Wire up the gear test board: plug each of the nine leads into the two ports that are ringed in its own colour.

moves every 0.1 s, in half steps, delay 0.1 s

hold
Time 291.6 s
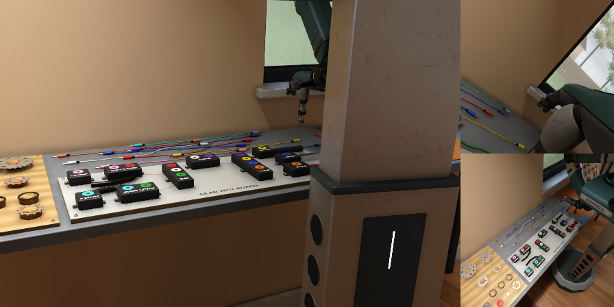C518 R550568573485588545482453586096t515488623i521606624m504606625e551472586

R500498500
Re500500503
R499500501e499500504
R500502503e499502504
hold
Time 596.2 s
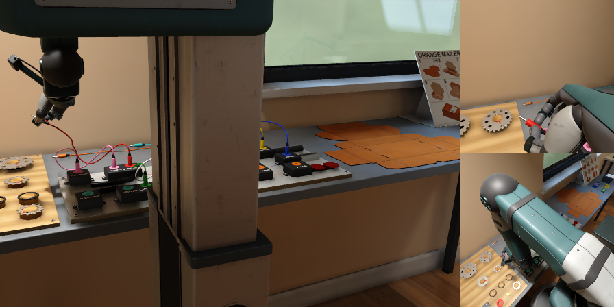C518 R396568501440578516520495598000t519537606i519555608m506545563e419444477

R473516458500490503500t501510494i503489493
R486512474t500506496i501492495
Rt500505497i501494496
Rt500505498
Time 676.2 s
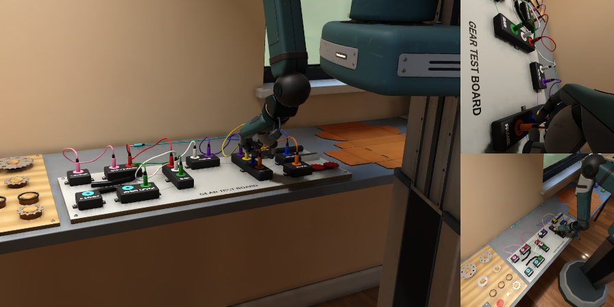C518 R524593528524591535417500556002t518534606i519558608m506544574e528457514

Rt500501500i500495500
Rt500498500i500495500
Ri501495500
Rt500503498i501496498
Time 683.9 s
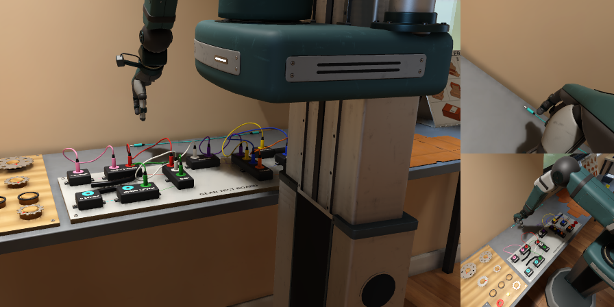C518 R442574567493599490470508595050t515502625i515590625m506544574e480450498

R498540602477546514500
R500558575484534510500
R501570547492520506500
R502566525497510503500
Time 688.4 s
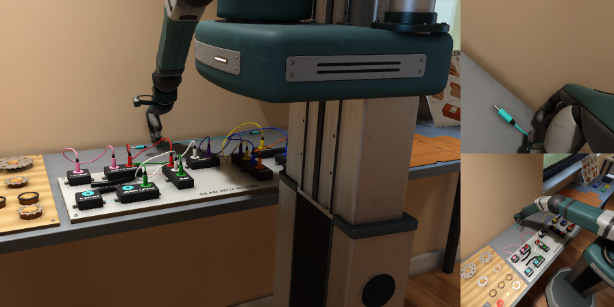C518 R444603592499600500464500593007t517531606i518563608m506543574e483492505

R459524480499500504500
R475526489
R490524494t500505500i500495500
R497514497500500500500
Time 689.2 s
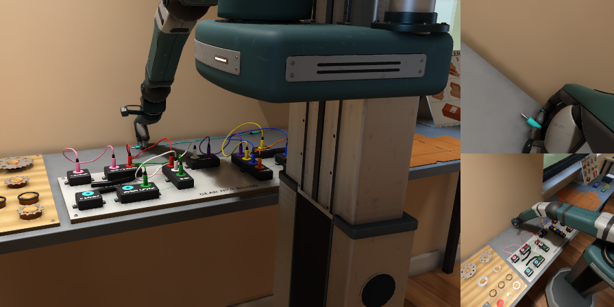C518 R437609589497600499463500593000t517536607i518558608m506543574e481499503

Rt501502497i501497497m500500498
Rt502508495i502492495m500500497
Rt502512493i502490494m500500497
R501494501m500500497
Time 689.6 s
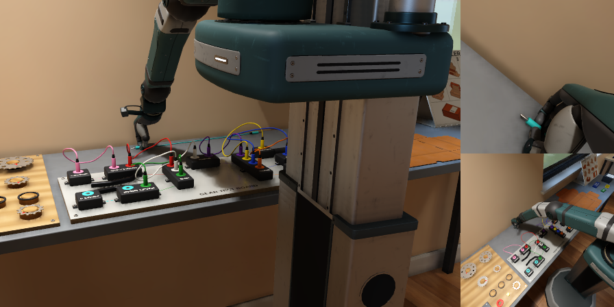C518 R437609589497600499463500593000t518536605i519555606m506544572e481499503

R501486501t501511495i502489494m500500497
R499480501m500500497
R499476499t501511495m500500497
R500460494m500500497
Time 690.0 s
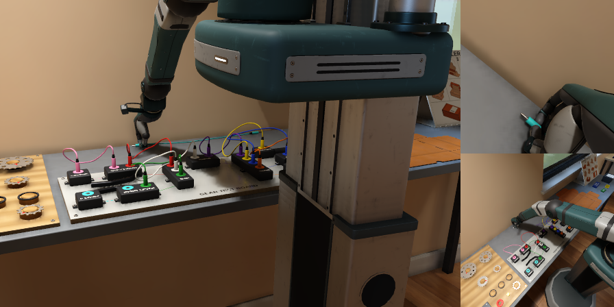C518 R437606589497600499463500593000t518537605i519555607m507544569e480494504

R499442492
R499422483500498500500i503488493m500500497
R498412472
R496404462500498500500
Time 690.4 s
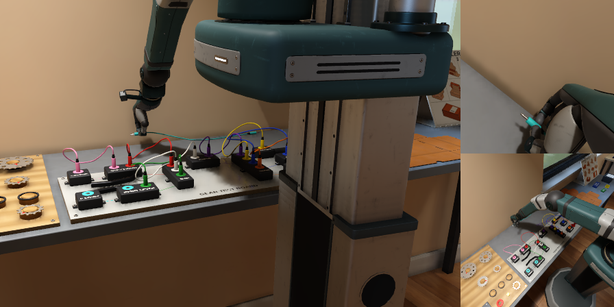C518 R437593586497600499462499593000t518537605i519555607m507544565e479475504

R497408452499496499500m500501498
R494424431499494499500
R493446411499492499500
R492468394499490499500
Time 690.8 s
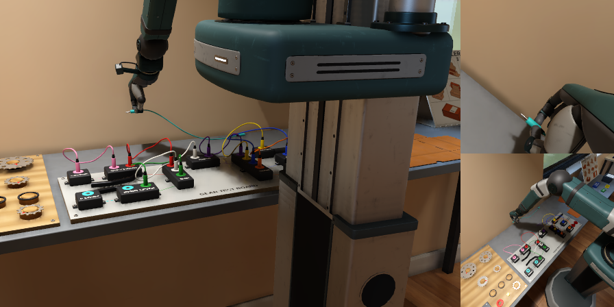C518 R437577577497600499460499592000t518537605i519555607m507544563e479458501

R490484387499490499500
R487492385497488500500
R482494385499486499500
R466496390499484499500
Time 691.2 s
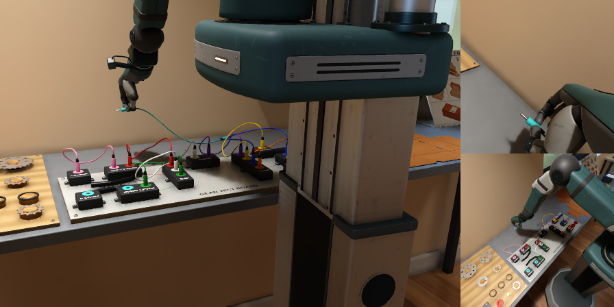C518 R435572554497600499453499588000t518537605i519555607m507545563e476444493

R448496398500480500500
R425498413500478500500
R408498426497478500500
R400500435497478500500
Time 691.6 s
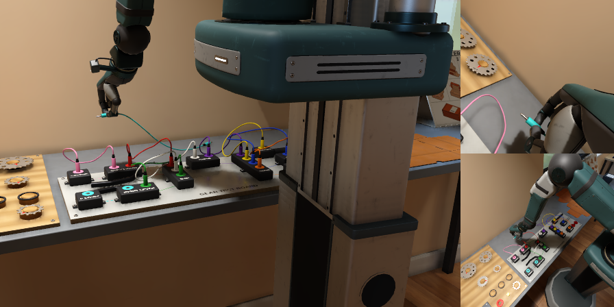C518 R423571531497600499440499580000t518537605i519555607m507545563e467439483

R397500441500478500500
R395500444500478500500
R393500443500478500500
R393500443500478500500
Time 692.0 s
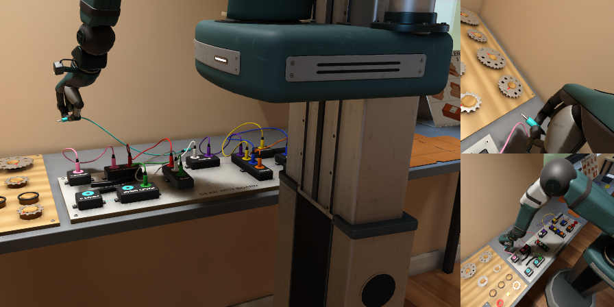C518 R405571521498600498429500570000t518537605i519555607m507545563e459441477

R406496446500484503500
R460488464496502510500
R522480487493522517500
R579482511491534519500
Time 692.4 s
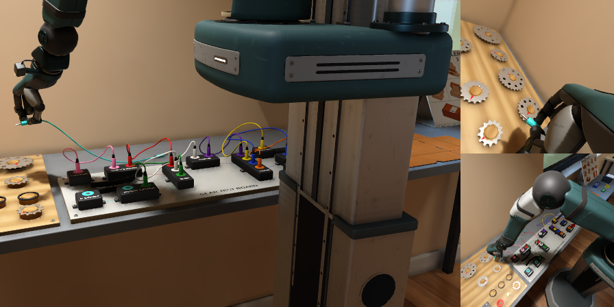C518 R389570511494600496424498565000t518537605i519555607m507545563e454441471

R612490524491540519500
R625498530493542517500
R629500532494542519500
R634500533495544517500
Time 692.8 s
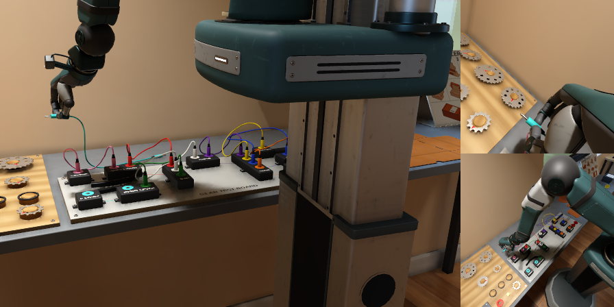C518 R411568516479597494447493584000t518537605i519555607m507545563e463436477

R634502533494546519500
R632502534495546517500
R632502534497546519500
R632502531497548519500t500511495i503488491
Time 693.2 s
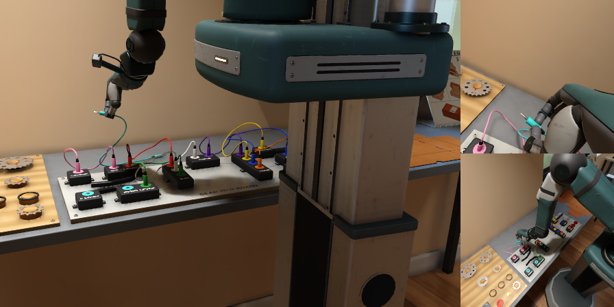C518 R437568522464593500478491597000t518537605i519555608m507545563e475435486

R635504531498548520500
R632504531501548520500
R632502531501550520500
R628502530501548520500
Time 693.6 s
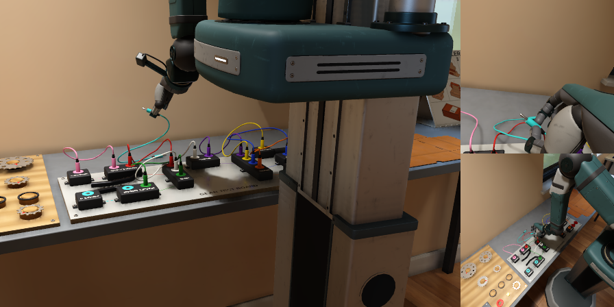C518 R460568528454588512510492599000t518537605i519555607m507545563e485437494

R624504529503546518500
R609506524504540517500
R593510521504534514500
R576516517502528510500
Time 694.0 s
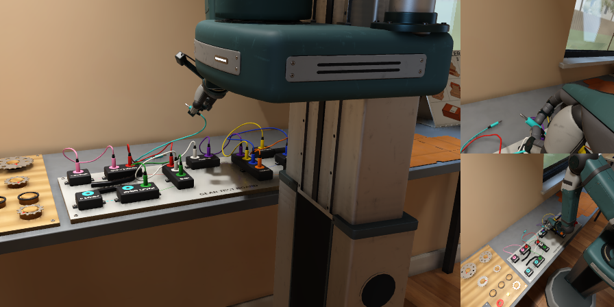C518 R484568534448581529542494591000t518537605i519555608m507545563e500441501

R556518512502520507500
R532512507
hold
hold
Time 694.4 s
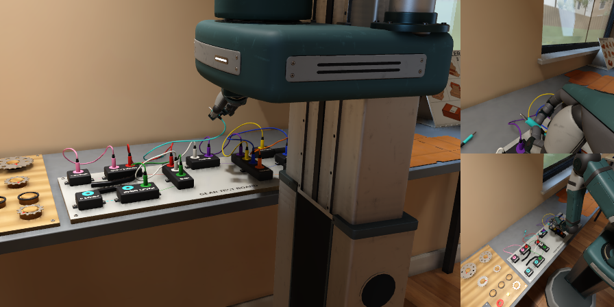C518 R496571537449577538555496583000t518537605i519555608m507545563e508446504

hold
R501500501500500500500
hold
R501500501
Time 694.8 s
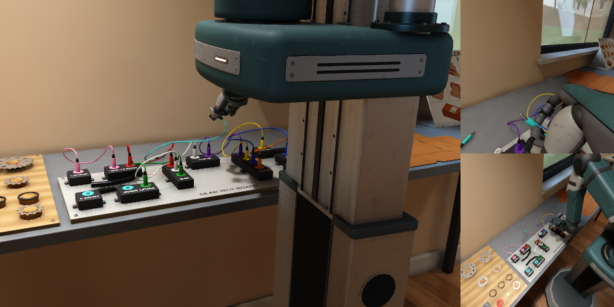C518 R496571537449577538555495583000t518537605i519555608m507545563e508446504

hold
R501500501
hold
hold
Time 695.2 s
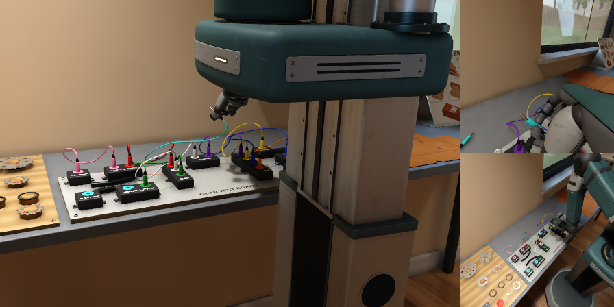C518 R496571538449577538555495583000t518537605i519555608m507545563e508446504

hold
hold
hold
Rt501510496i503487491
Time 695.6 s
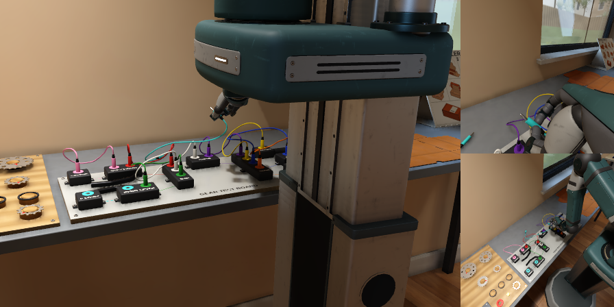C518 R496571538449577538555495583000t518537605i519555608m507545563e508446504

B503500504
B511500516
B521501532
B531501544
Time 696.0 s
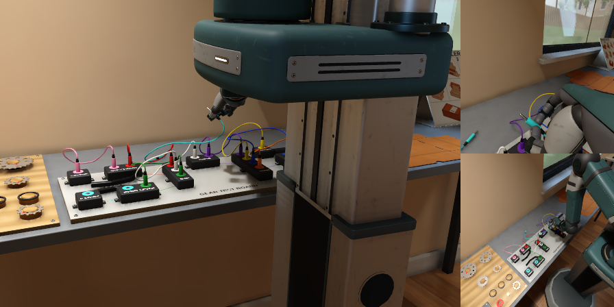C518 R492571536448577537553496585000t518537606i519555608m507545563e504446503

R497500497 B538501551
R499500499 B543502559
B545502566
B544502566
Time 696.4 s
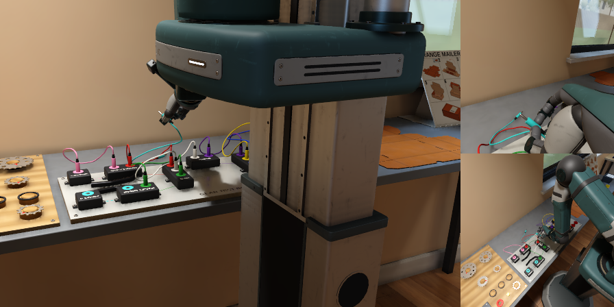C518 R456571520442577526536496593000t518537606i519555608m507545563e471446488

B540501560
B533501551
B524500538
B514500522
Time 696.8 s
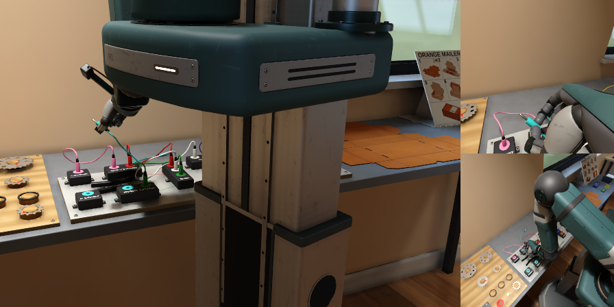C518 R427571499439577516519495598000t518537606i519555608m507545563e450446472

hold
R503500503
hold
hold
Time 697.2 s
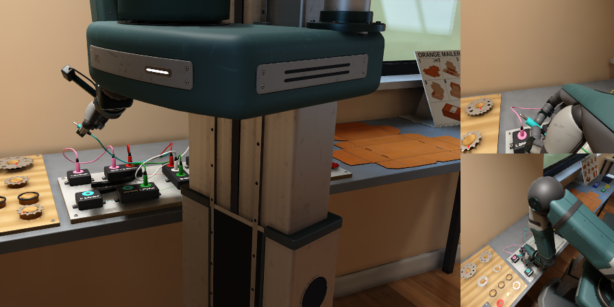C518 R425571497438577515518495598000t518537606i519555608m507545563e449446471

hold
hold
hold
hold
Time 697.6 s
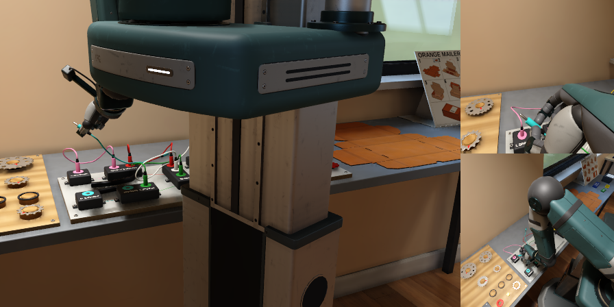C518 R424571496438577514517495598000t518537606i519555608m507545563e449446471

hold
hold
hold
hold
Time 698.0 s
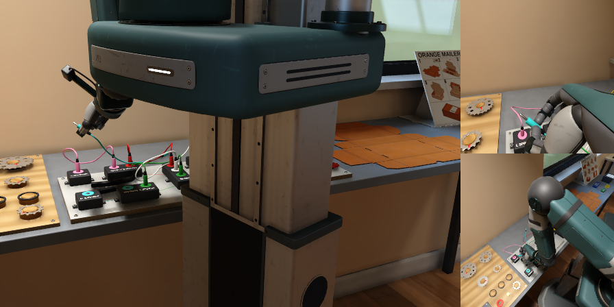C518 R424571496438577514517495598000t518537606i519555608m507545563e448446471

R506498500506492490500
R510498498517482478500
R515496498523474467500
R518496495526470462500t501510496i503487490
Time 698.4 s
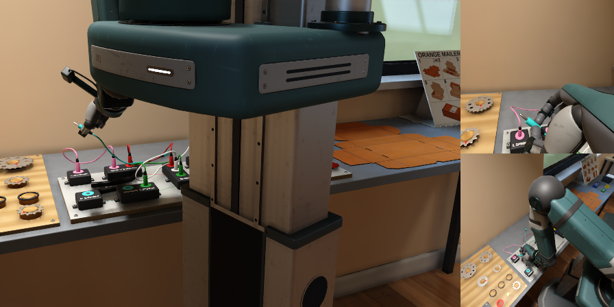C518 R426571496445582516508486599000t518537606i519555608m507545563e449446471

R520496496530468457500
R519496493531466456500
R519498493531466456500
R519498493531468456500
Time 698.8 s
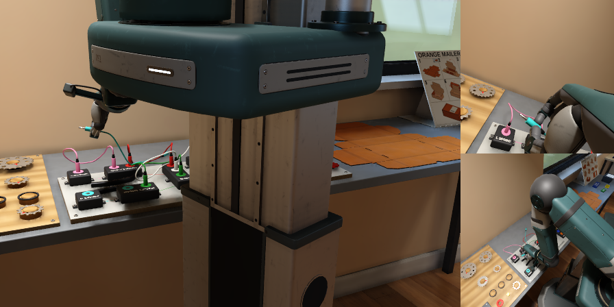C518 R431570495468592525478468592000t518537606i519555607m507545563e450445471

R519498493533468454500
R521498494531468453500
R521502494531468453500
R519502493531470453500
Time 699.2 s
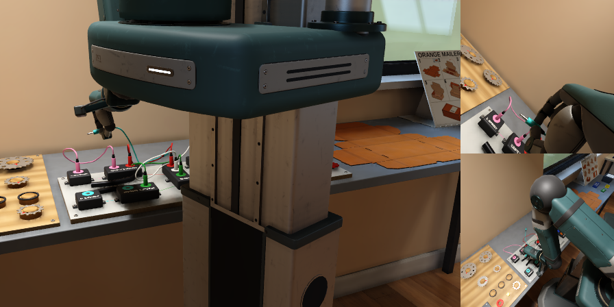C518 R436570495489591539449461577000t518537606i519555608m507545563e450446472

R521506492531470453500
R522508493532470451500
R522512493534472453500
R524516494532472451500
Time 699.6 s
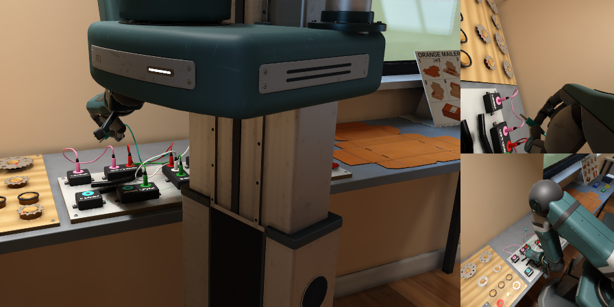C518 R441571494510578562419470551000t518537606i519555608m507545563e449453474

R525526493532474451500
R527538494531476453500
R525560493525484463500
R520572496516492476500
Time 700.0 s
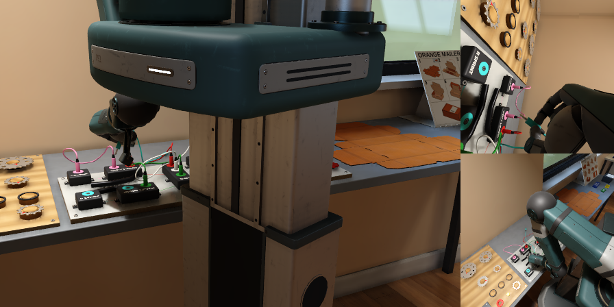C518 R446575494519559578406488532000t518537606i519555607m507545563e448463477

R514570496508496488500
R510556498502498494500
R506532500500500497500
hold
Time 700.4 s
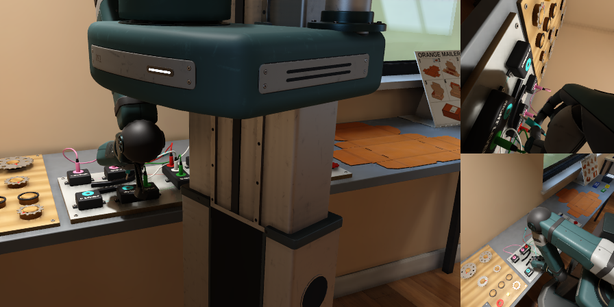C518 R450589493522550584404497527000t518537606i519555607m507545563e449480479

R500500500500500500500
hold
hold
hold
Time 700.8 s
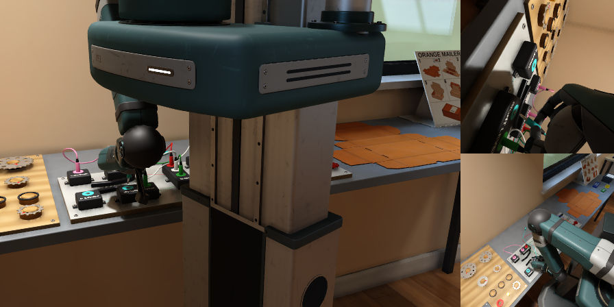C518 R450590493522550584404498527000t518537606i519555607m507545563e449481479

hold
hold
hold
hold
